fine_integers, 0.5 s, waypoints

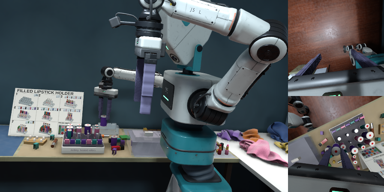R 386 -458 962, 1 0 -100, 88 -48 0, 36. L 306 397 1242, 0 0 -100, 0 -100 0, 128. Base. Camera 410 1096 1390, -15 -97 -18, -99 14 9
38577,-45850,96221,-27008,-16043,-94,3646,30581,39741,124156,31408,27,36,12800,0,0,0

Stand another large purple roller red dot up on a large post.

41672,-43127,94835,-26496,-16926,-172,2647,30579,39763,124148,31408,29,32,12800,1,2,5
